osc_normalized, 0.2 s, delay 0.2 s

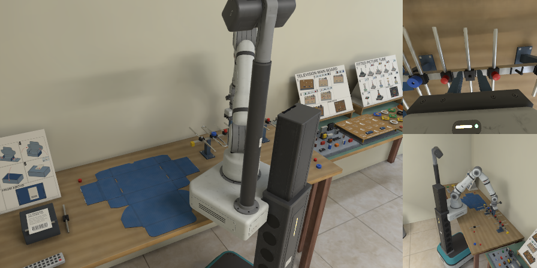R 362 -365 115, 0 0 -100, -33 -94 0, 34. Base. Camera -576 969 1003, 57 -65 -49, -74 -67 2

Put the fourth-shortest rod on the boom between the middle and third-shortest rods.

[0.007, 0.031, 0.142, 0.000, 0.000, 0.000, 0.46, 0.000, 0.000, 0.000]
